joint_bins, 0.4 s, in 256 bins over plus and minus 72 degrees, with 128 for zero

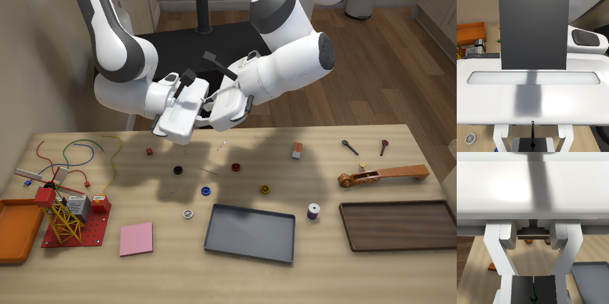R joints -12 26 23 115 107 55 34, 698 -123 210, 42 90 -13, 91 -42 0, 25. L joints 4 62 47 55 15 69 -91, 696 -129 245, -34 -74 -57, -91 42 0, 1. Camera 1274 -221 738, -64 15 -75, 23 97 -1

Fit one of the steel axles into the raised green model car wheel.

128 128 128 128 128 128 128 0 128 128 128 128 128 128 127 2
